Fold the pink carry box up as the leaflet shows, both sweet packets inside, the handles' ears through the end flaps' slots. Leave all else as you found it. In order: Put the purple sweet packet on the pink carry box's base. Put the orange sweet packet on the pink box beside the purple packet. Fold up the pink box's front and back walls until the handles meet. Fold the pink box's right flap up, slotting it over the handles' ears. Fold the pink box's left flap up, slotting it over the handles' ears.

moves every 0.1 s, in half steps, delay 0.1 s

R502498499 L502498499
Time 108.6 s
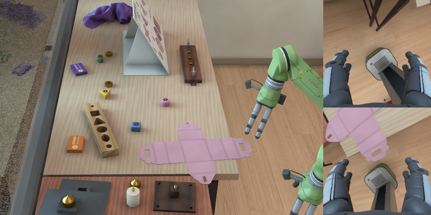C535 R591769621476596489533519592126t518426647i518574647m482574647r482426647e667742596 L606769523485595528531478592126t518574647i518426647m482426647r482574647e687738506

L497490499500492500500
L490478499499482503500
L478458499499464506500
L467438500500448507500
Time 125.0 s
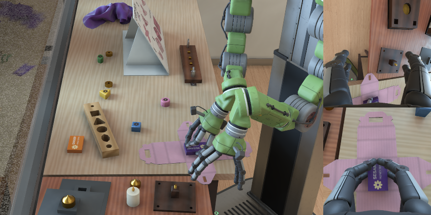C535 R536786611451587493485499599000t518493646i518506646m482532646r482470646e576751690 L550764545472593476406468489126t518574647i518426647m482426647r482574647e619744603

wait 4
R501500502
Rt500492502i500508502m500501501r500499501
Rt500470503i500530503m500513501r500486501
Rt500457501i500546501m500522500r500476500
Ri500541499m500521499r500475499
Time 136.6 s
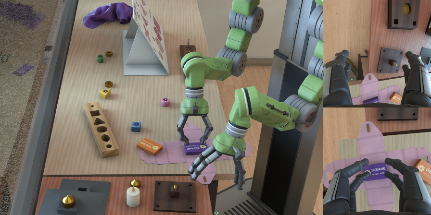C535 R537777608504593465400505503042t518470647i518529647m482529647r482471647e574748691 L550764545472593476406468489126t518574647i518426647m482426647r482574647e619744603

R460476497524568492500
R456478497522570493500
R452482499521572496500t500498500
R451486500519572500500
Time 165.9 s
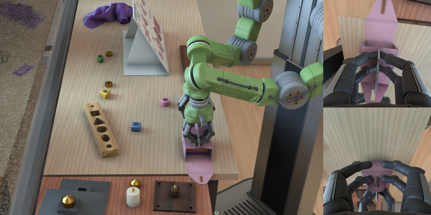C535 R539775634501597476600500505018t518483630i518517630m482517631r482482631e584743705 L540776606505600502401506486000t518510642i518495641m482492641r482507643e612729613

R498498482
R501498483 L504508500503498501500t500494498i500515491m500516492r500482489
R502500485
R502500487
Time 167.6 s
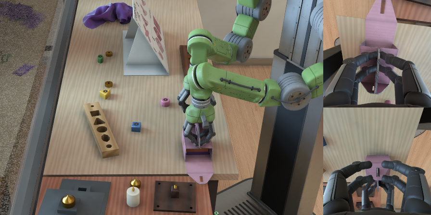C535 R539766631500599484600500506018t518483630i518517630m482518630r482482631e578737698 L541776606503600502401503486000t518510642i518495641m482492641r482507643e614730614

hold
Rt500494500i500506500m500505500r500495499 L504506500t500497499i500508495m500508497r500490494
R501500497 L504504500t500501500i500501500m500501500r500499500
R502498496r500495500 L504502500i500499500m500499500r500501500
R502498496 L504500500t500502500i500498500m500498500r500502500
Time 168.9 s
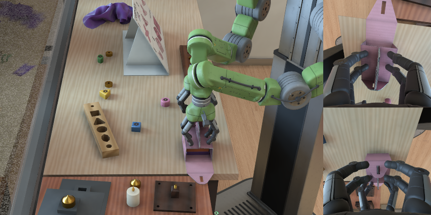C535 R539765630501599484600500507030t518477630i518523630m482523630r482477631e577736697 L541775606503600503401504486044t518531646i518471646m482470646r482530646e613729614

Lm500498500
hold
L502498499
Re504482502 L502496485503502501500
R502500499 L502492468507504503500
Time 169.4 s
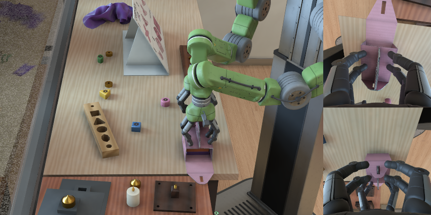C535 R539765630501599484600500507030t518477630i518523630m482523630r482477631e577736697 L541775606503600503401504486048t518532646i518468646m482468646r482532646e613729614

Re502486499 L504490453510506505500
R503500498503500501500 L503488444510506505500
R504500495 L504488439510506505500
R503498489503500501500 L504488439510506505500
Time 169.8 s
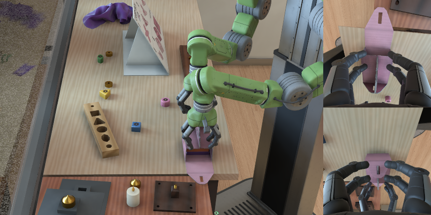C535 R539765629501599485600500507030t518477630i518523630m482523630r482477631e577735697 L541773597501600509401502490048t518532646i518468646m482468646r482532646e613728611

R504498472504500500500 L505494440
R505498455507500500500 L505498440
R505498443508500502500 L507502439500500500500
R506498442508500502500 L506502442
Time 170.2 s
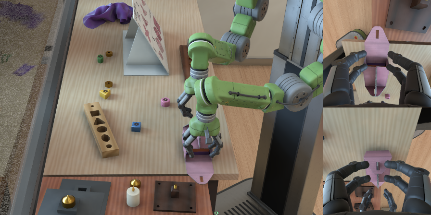C535 R539765624501599489600500507030t518477630i518523630m482523630r482477631e574733692 L542772585499599514400500492048t518532646i518468646m482468646r482532646e611726606

R506496449507500500500 L506502449
R506496461504500500500 L506502461
R503496479 L505500478
R503498493
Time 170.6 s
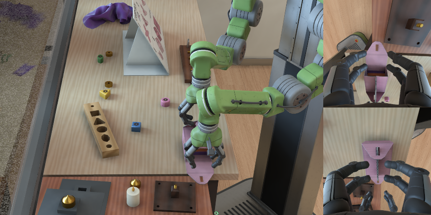C535 R540765613500600495600500507030t518477630i518523630m482523630r482477631e570731682 L543772574499599515400500492048t518532646i518468646m482468646r482532646e609725602

hold
hold
R502504503501500502500t500504500i500497500m500497500r500503500 Lt500498500i500502500m500503500r500498500
R502512503t500506500i500495500m500495500r500505500 Lt500492500i500508500m500508500r500492500
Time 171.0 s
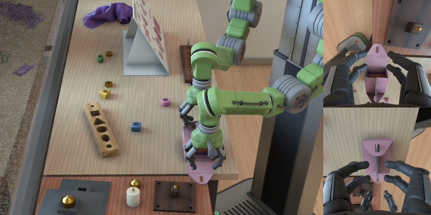C535 R540765612500600494600500507030t518477630i518523630m482523630r482477631e570731681 L543772573499599514400500492048t518532646i518468646m482468646r482532646e609725602

R501518502r500505500e501506502 L502500499t500488500i500512500m500512500r500488500
R501522502t500503500i500495500m500495500r500505500e501504506 Lt500493500i500508500m500507500r500492500
R502520503t500502500i500495500m500495500r500505500 Lt500496499i500507499m500507499r500493499
R502518503t500502500i500495500m500495500r500505500 Lt500499500i500501500m500502500r500499500
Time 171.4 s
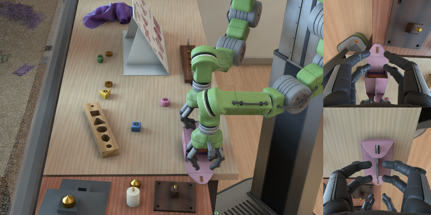C535 R540768612500600495600501507020t518482630i518518630m482518630r482482631e570732682 L543773573499599514400500492028t518521646i518477646m482478647r482523646e609725602

Rt500503500i500495500m500495500r500505500 Lt500498499i500503499m500503499r500497499
R501504502t500503500i500495500m500495500r500505500 Lt500492498i500511497m500511497r500489497
Rt500504500i500495500m500495500r500505500 Lt500500501i500501500m500501500r500499500
Rt500504500i500495500m500495500r500505500 Lt500496499i500507498m500508498r500493498
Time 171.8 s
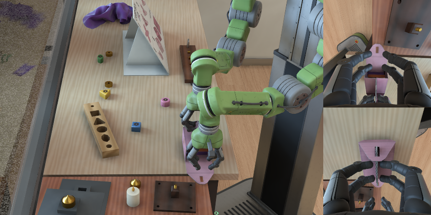C535 R540771613500600495600501507011t518486630i518512631m482512630r482488631e571733682 L543772573499599514400500492020t518518645i518482645m482483645r482518645e609725602

Rt500504500i500495500m500495500r500505500 Lt500503501i500496502m500495502r500504502
Rt500504500i500498500m500495500r500500499 Lt500502501
R501496502t500504500i500501500m500501500r500500499 L502500499
R501494502499498498500t500499500i500498499m500499499r500502499 L504502491
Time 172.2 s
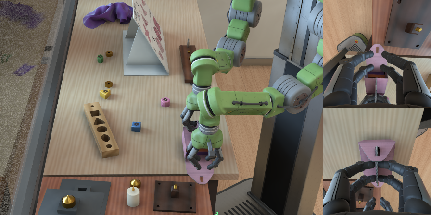C535 R540771613500600495600501507002t518490631i518508631m482508631r482491632e571733682 L543772573499599514400500492019t518518646i518483646m482483646r482517646e609725602

R501484502497498499500t500502498i500492496m500493496r500509496 L507508477498500501500
R501474502494498499500t500506495i500486492m500487492r500514492 L508514464498498501500
R502468503493496500500t500509494i500485491m500484490r500515491 L510518456496496500500
R500466504493496500500i500487491m500485490 L513520452496496500500
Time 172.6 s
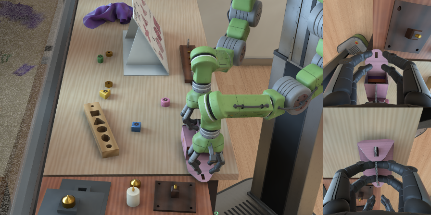C535 R540768613500600493600500508000t518491630i518506630m482507631r482492631e571732683 L544774568499599513400500492022t518519647i518481646m482481647r482518646e609725600

R500472504493498500500r500515491e503484508 L512518459e499508491
R499478503494498499500e500486504 L508512471497498499500
R502490503e502490503 L504504483e497504495
Le499502498
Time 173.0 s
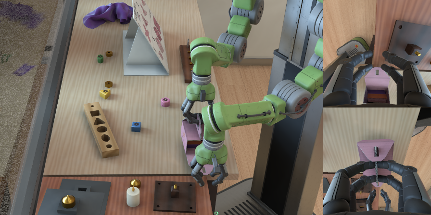C535 R540762613501599488599500510000t518491630i518506630m482507631r482492631e571729684 L546778560499599511401500490022t518519647i518481646m482481647r482518646e608726597

R501498502
R501498502
L502502503
L500512504
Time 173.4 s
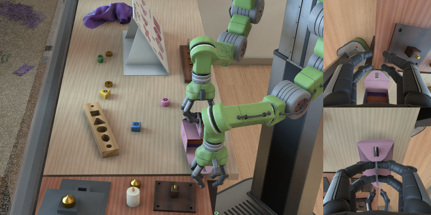C535 R540762613501599488599500511000t518491630i518506630m482507631r482492631e571729685 L546778559499599511401500489022t518519647i518481646m482481647r482518646e608727597

R500498500 L500524507
R499498498501500497500 L499534510500498500500
L498536515
R497498499501500497500 L495524526
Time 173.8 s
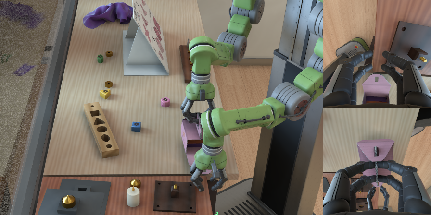C535 R540762613503599489599499511000t518491630i518506630m482507631r482492631e571728684 L545784560499599511401500489022t518519647i518481646m482481647r482518646e608729598

R497500499501500497500 L495508538501500502500
R498502501 L497496544
R500508500501500497500 L498488542503500501500
R502518499502500499500 L498474534506500501500
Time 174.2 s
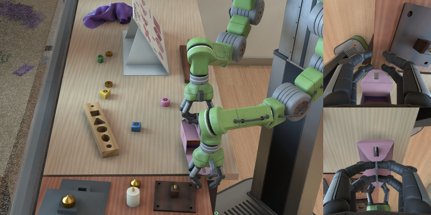C535 R539763612504599489599497511000t518491630i518506630m482507631r482492631e570728683 L544785568498599512401500488022t518519647i518481646m482481647r482518646e610731601

R502528499504500500500 L498466527507500500500
R502532499506500501500 L498462527507500500500
R502530499 L497462530507500500500
R503524501503500501500 L497464533506500501500
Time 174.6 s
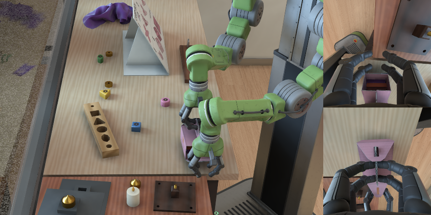C535 R539769612505600493599496511000t518491630i518506630m482507631r482492631e570730682 L544779574498599516401500488022t518519647i518481646m482481647r482519647e611729602

R501514502 L497468537506500501500
R501506502 L498474542507500500500
R501506502 L496478543507500500500
L496484543507500500500
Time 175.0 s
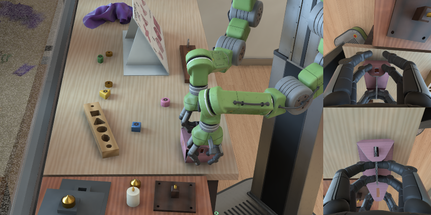C535 R539771612504600493599496510000t518491630i518506630m482507631r482492631e570731682 L543773581497598520401500488022t518519647i518481646m482481647r482519647e611727604

R500508504 L495488541506500501500
L496492535506500501500
L497496530
L499498524
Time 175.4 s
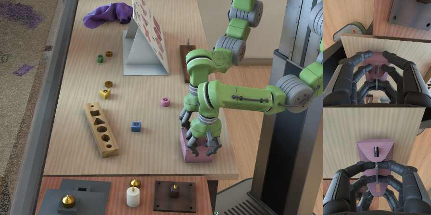C535 R539771612504600493599497511000t518491629i518507630m482507631r482492631e570732682 L542771589497597524401500488022t518519647i518481646m482481647r482519647e612727606

L498498520
L499498517
Ri500487493 L498500515
L498500515
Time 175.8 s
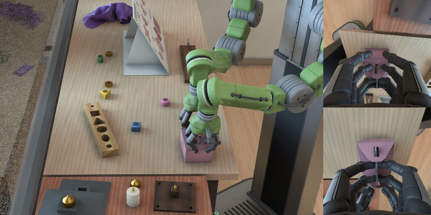C535 R539771612504600493599497511000t518491629i518507630m482507631r482492631e570732682 L542771592497597524401500488022t518519647i518481646m482481647r482519647e613727607

L500502514
L498502513m500501500
hold
L500498504r500501500
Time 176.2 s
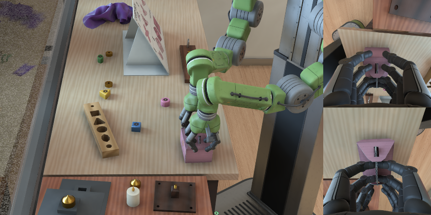C535 R539771612504600493599497511000t518491629i518506630m482507630r482492631e570732682 L541771593497597523401499488022t518519647i518481646m482480646r482518646e613728607

L502492496499500498500
L503484482494500499500
L504476469
L504474465
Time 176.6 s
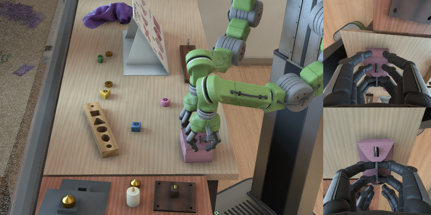C535 R539771612504600493599497511000t518491629i518507630m482507630r482492631e570732682 L542769591497598522401500489022t518519647i518481646m482481647r482519646e612726607

L504474469
L503482482
L501492494497500499500
hold
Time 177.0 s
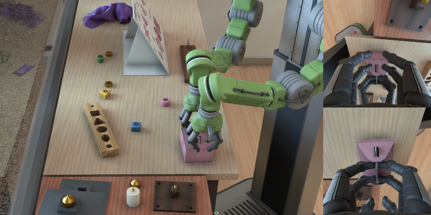C535 R539771612504600493599497511000t518491629i518507630m482507630r482492631e570732682 L542765586497598522401500489022t518519647i518481646m482481647r482519646e611723605

hold
Rt500506497i500490495m500488493r500512494 L502496496501500506500t500503500i500497500m500497500r500502500
Rt500502499i500496499m500496498r500504498 L505492490503500512500t500508500i500491500m500491500r500508500
Rt500499500i500501500m500501500r500499500 L508488483504502518500t500513500i500486500m500486500r500513500
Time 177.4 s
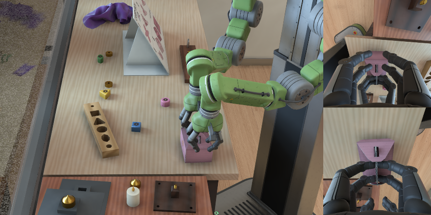C535 R539771612504600493599497511000t518491629i518507630m482507631r482492631e570732682 L542764585495598521401497489025t518521647i518480646m482480647r482520646e611723605

Rt500498500 L511486479506502525500t500515500i500484500m500483500r500516500
Rt500498500i500502500m500502500r500498500 L510482478507502526500i500488500m500488500
Rt500497500i500502500m500502500r500497500 L511482479507502526500
Rt500494500i500508500m500508500r500493500 L508486483505502520500
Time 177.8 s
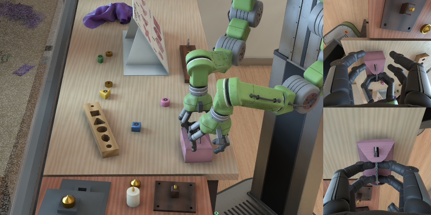C535 R539771612504600493599496511003t518489629i518508630m482509630r482490630e570732682 L544761581479594526402481489057t518537647i518464647m482464647r482536647e617727605

Rt500489502i500513500m500513500r500488500 L507490489503502517500
Rt500489501i500514501m500513500r500488500 L503494493
hold
hold
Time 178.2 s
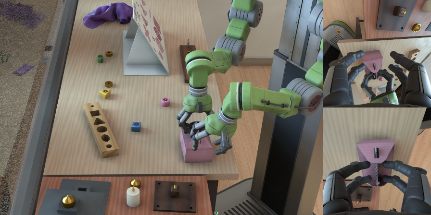C535 R539772612504600493599496510027t518478631i518521630m482521630r482478630e570732682 L544759578470591528405472490059t518537647i518462647m482462647r482537646e620729605

hold
hold
R501488502t500497500i500503500m500504500r500497500 Lt500506500i500495500m500495500r500506500
R501476502t500492501i500509501m500509501r500491501 Lt500511500i500489500m500489500r500511500
R504464510498500501500t500489507i500514509m500514509r500486509 Lt500512500i500488500m500488500r500512500
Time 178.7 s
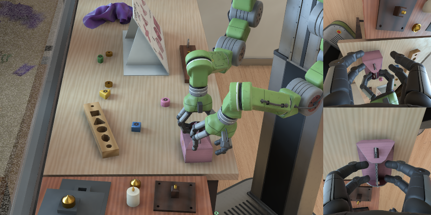C535 R539771612504600493599496510033t518475630i518524631m482524631r482475631e570732682 L544759578471591528404472490062t518539647i518461647m482461647r482539647e620729605

R506462525496500505500t500486514i500517516m500517516r500483516
R512468549489498512500t500485514i500515513m500515513r500486513
R518478574483498518500t500489508i500510507m500510507r500491507
R520484589482498521500r500496502
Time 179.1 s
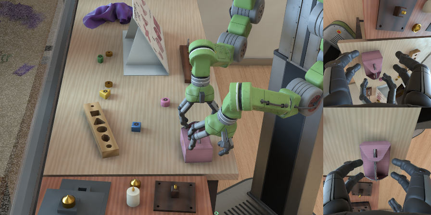C535 R540764616501599489599501511069t518458644i518544645m482544645r482456645e572730687 L544759578471591528404472490084t518550647i518450647m482450647r482550647e620729605

R520486593480498522500 L502498503
R520488593480498522500
R521490591480498522500t500499500
R517490577486498518500
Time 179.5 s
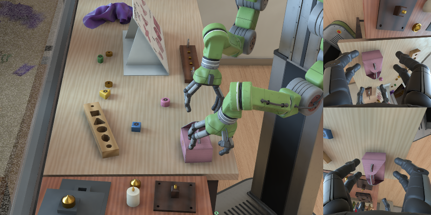C535 R544761634486596475598517511080t518453646i518548647m482548647r482452647e585734712 L544759579471591528404472490085t518551647i518450647m482450647r482550647e620729605

R513492555490498514500
R506496529e519520531 Le500498500
Re502526503
R500500500500500500500
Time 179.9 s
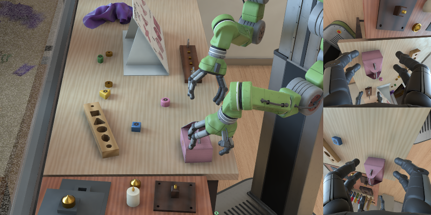C535 R546759646477591467596528510080t518452646i518548647m482548647r482452647e594734728 L544759579470591528404472490085t518551647i518450647m482450647r482550647e620729605

hold
hold
hold
hold
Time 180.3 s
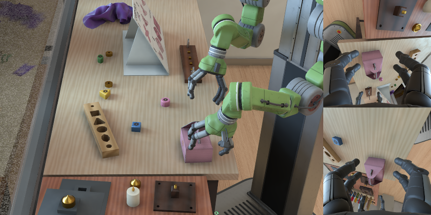C535 R546759646477591467596528510080t518452646i518548647m482548647r482452647e594736727 L544759578471591528404472490085t518551647i518450647m482450647r482550647e620729605

hold
hold
hold
hold
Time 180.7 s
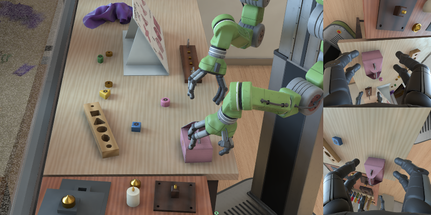C535 R546759646477591467596528510080t518452646i518548647m482548647r482452647e594736727 L544759579471591528404472490085t518551647i518450647m482450647r482550647e620729605

hold
hold
hold
hold
